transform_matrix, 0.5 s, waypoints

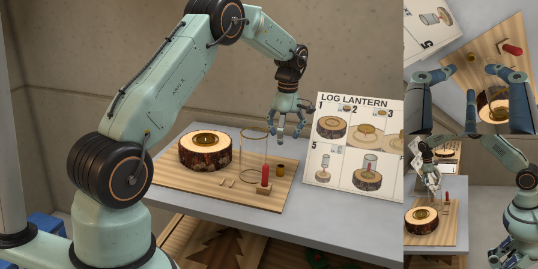R 552 -214 153, -1 1 -100, -50 87 1, 61, tips 0 -39 147, 33 19 146, -33 19 146. Base. Camera -477 -376 642, 83 36 -43, 39 -92 -2
matrix: -0.867 -0.499 -0.006 0.552 -0.499 0.867 0.006 -0.214 0.002 0.008 -1.000 0.153; gripper: 0.061; thumb: 0.000 -0.039 0.147; index: 0.033 0.019 0.146; middle: -0.033 0.019 0.146
base: 0.000 0.000 0.000

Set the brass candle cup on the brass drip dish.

matrix: -0.748 -0.664 0.002 0.550 -0.664 0.748 -0.001 -0.218 -0.001 -0.002 -1.000 0.096; index: 0.034 0.019 0.147; middle: -0.034 0.019 0.147
